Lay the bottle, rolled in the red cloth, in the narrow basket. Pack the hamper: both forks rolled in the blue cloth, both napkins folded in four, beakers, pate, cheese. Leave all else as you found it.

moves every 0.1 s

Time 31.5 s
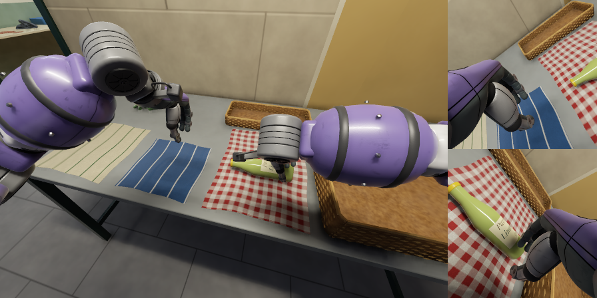C543 R539594327532595492524500597035t515521624i521571626m504571626r487571622e586535275 L471568337500600500475500403030t515477624i521431626m504431625r488430622e401555291 E514543

R510499476503501513500t500502500i500496500m500497500r500497500 L510529484t500497500
R508503478502501511500t500503500 L513529484t500495499i500505499m500503499
R505507480501500507500t500504499i500495499m500497499 L515529484t500499500i500501500m500501500
R503509483501500505500t500501500i500500499m500499500e513504487 L517528484t499500500i500499500
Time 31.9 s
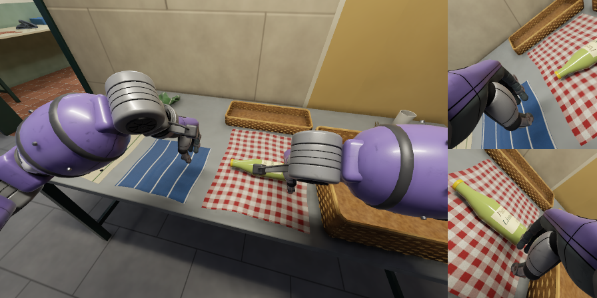C543 R542595317516599496525500597026t515526624i521566625m504567625r487568622e597538266 L476580330500600500475500403023t515473624i521435625m504433625r488432622e402561289 E514543

R503511484501500505500i500501500 L518527485t500501500m500499500
R503511484501500505500t500499500m500501500 L519527485
R502512484501500505500 L519528485
R502512484501500505500 L518528484
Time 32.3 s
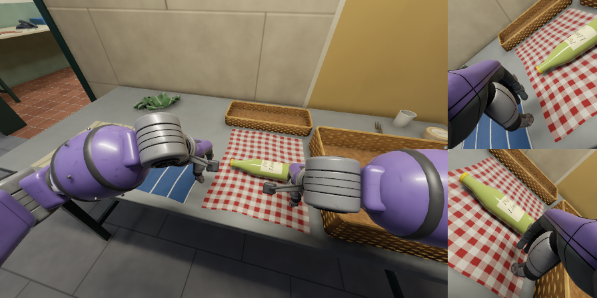C543 R543600310508600498525500597026t515526624i521567625m504567625r487568622e602541260 L485594322500600500475500403026t515474624i521433625m504433625r488432622e407569288 E514543

R502512484501500505500 L518527484e513516498
R502512484501500505500 L519528484e514516498
R502511485501500505500 L518526486
R502506491 L511516491
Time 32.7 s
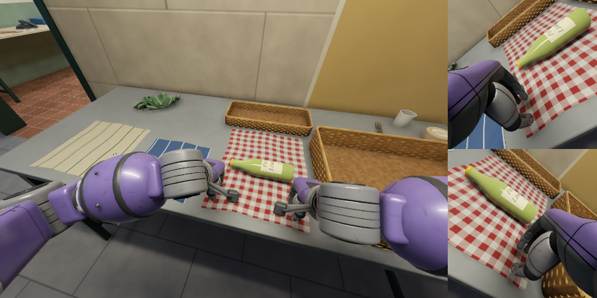C543 R543605303501600500525500597026t515526624i521567625m504567625r487568622e607544253 L493605316500600500475500403026t515474624i521433625m504432625r488432622e413576287 E514543

hold
R499500500
hold
R500501500 L500501500
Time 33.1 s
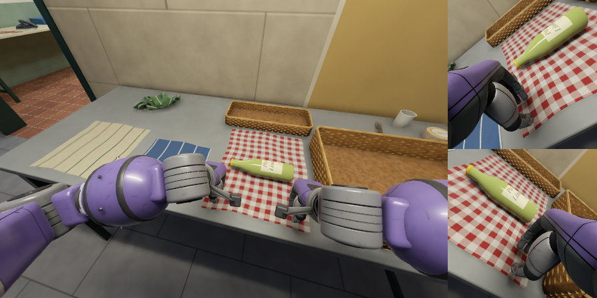C543 R543605303501600500525500597026t515526624i521567625m504567625r487568622e607545252 L493605316500600500475500403026t515474624i521433625m504432625r488432622e414577287 E514543

R500507501 L500507501
R500513501 L500513501
R501516501e499505500 L500516502
R501516501 L500516501
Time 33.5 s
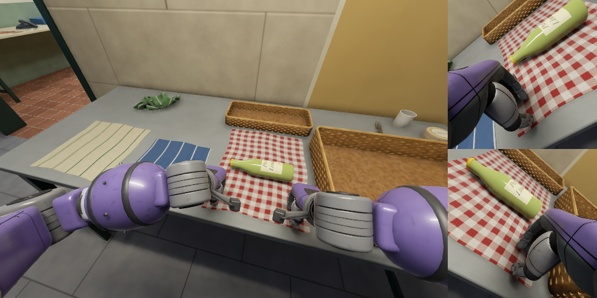C543 R543611303501600500525500597026t515526624i521567625m504567625r487568622e607547252 L493611316500600500475500403026t515474624i521433625m504432625r488432622e413579285 E514543

R500511501 L500511501
R500507500 L500507500
R500506500 L500505500
R500505500 L500505500
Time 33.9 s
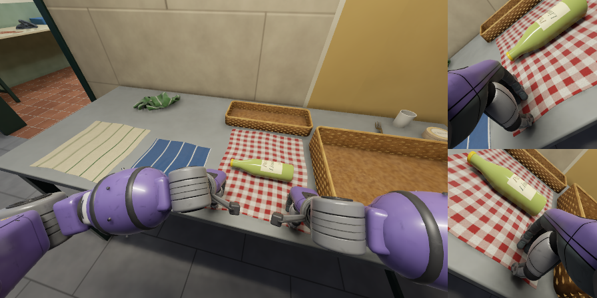C543 R543614303501600500525500597026t515526624i521567625m504567625r487568622e606549253 L493614316500600500475500403026t515474624i521433625m504432625r488432622e413580284 E514543

R500505500 L500505500
R500504500 L500505500
R500503500
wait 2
Rr500496500 Lt500496500i500502500m500501500r500504500
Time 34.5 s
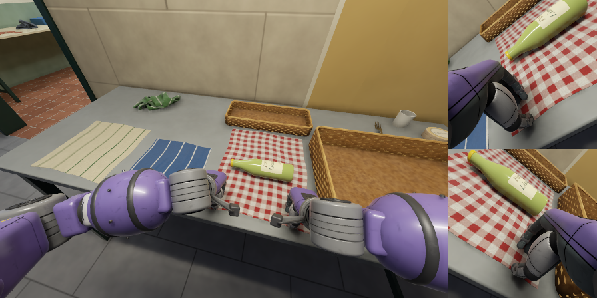C543 R543615304501600500525500597026t515526624i521567625m504567625r487568622e606550253 L493615317500600500475500403026t515474624i521433625m504433625r488432622e412580283 E514543

Rt501512498i500494499m500497499r500494500 Lt501484496i500509498m500504499r500505500
Rt502523493i500487496m500493498 Lt503473490i500515495m500508497
Rt503529489i499483494m500491497r500497500 Lt503475490i499515495m500508497r500503500
Rt502517493i499488496r500497500 Lt499513504i500493502m500497502r500497500
